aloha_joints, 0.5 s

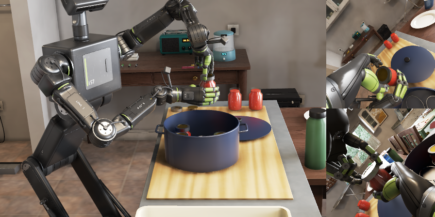R joints 46 -2 -71 94 -18 -42 145, 467 268 1026, 14 99 -8, 99 -15 0, 52, tips 15 13 124, 21 80 125, 4 80 125, -13 83 121, -28 84 109. L joints 128 24 -128 88 111 -112 155, 464 251 1087, -4 4 -100, 33 -94 -5, 64, tips 15 -7 124, 24 -86 126, 7 -87 125, -10 -40 66, -21 -39 60. Torso joints 411. Base. Camera 1488 -1437 1634, -56 76 -33, 81 58 -5
[2.241, 0.422, -2.237, 1.530, 1.941, -1.953, 2.701, 0.67, 0.015, -0.007, 0.124, 0.024, -0.086, 0.126, 0.007, -0.087, 0.125, -0.010, -0.040, 0.066, -0.021, -0.039, 0.060, 0.798, -0.039, -1.235, 1.636, -0.308, -0.725, 2.527, 0.54, 0.015, 0.013, 0.124, 0.021, 0.080, 0.125, 0.004, 0.080, 0.125, -0.013, 0.083, 0.121, -0.028, 0.084, 0.109, 0.411, 0.000, 0.000, 0.000]

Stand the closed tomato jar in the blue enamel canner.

[2.238, 0.421, -2.236, 1.526, 1.939, -1.953, 2.696, 0.40, 0.015, -0.017, 0.124, 0.024, -0.074, 0.126, 0.007, -0.074, 0.125, -0.010, -0.040, 0.066, -0.021, -0.039, 0.060, 0.801, -0.038, -1.235, 1.639, -0.303, -0.728, 2.524, 0.38, 0.017, 0.049, 0.115, 0.021, 0.060, 0.122, 0.004, 0.071, 0.123, -0.012, 0.077, 0.121, -0.026, 0.081, 0.109, 0.411, 0.000, 0.000, 0.000]
